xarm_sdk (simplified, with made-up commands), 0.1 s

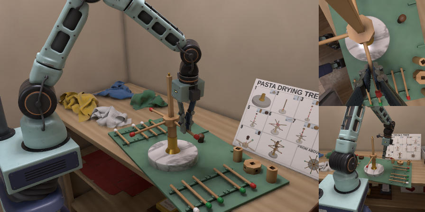R 474 -151 189, 2 13 -99, 100 -9 1, 8. Base. Camera -174 -966 700, 51 77 -38, 82 -57 -5
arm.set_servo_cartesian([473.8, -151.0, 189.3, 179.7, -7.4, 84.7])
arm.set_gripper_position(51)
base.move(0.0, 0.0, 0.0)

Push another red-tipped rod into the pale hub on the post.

arm.set_servo_cartesian([474.0, -148.8, 189.4, 179.7, -7.5, 84.6])
arm.set_gripper_position(175)
base.move(-0.1, 0.1, 0.0)
